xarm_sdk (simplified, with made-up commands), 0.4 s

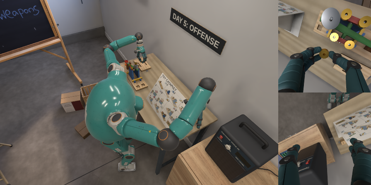R 454 -239 429, 0 0 -100, 0 100 0, 126, tips 0 -75 146, 12 74 147, -12 74 147. L 246 543 211, 11 -30 -95, -66 69 -29, 17, tips 0 18 145, 12 -16 146, -12 -16 146. Base. Camera 105 -731 1204, 6 66 -75, 100 -9 -1
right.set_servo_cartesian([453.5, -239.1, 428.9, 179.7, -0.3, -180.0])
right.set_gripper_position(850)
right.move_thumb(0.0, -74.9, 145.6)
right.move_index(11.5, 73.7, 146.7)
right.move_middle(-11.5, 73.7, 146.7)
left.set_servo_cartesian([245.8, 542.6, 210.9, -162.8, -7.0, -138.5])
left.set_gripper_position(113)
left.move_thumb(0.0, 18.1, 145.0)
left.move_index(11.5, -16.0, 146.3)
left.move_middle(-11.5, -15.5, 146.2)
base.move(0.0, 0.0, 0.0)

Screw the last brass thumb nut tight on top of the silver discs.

right.set_servo_cartesian([453.2, -239.2, 429.4, 179.8, -0.2, -180.0])
right.move_index(11.5, 73.6, 146.8)
right.move_middle(-11.5, 73.6, 146.8)
left.set_servo_cartesian([186.0, 523.8, 250.2, -161.2, -14.7, -124.1])
left.set_gripper_position(14)
left.move_thumb(0.0, 8.0, 141.6)
left.move_index(11.5, -8.6, 143.7)
left.move_middle(-11.5, -7.6, 143.4)
